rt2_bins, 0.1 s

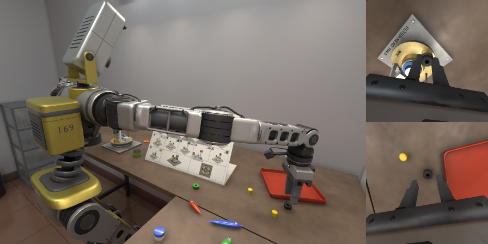R 356 -682 55, 0 0 -100, 88 47 0, 39. L 299 243 85, 0 0 -100, 80 61 0, 22. Base. Camera -273 -723 453, 75 60 -28, 63 -78 1

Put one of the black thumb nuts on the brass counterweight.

0 128 128 128 128 128 128 164 128 128 128 128 128 129 168 128 128 128
